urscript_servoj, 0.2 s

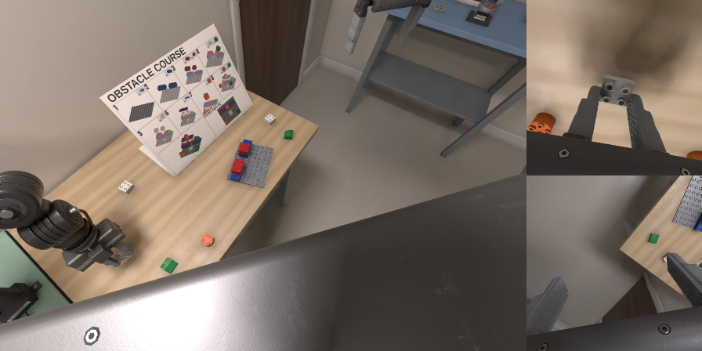R joints 132 43 -123 99 -84 28 139, 508 -377 393, 0 0 -100, 0 100 0, 110. L joints 78 54 -117 124 -61 -14 7, 310 320 44, -17 -10 -98, 53 -85 0, 31. Torso joints 868. Camera 112 -16 685, 46 -13 -88, -27 -96 0
servoj([2.3013, 0.7585, -2.1411, 1.7344, -1.4636, 0.4957, 2.4238]) # right
rq_move(0) # right
servoj([1.3657, 0.9454, -2.0400, 2.1660, -1.0622, -0.2428, 0.1140]) # left
rq_move(184) # left
set_torso([0.868])

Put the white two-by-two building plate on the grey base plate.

servoj([2.2994, 0.7579, -2.1424, 1.7304, -1.4626, 0.4955, 2.4205]) # right
servoj([1.4085, 0.8005, -2.0162, 2.1601, -1.0826, -0.2056, 0.3151]) # left
rq_move(255) # left
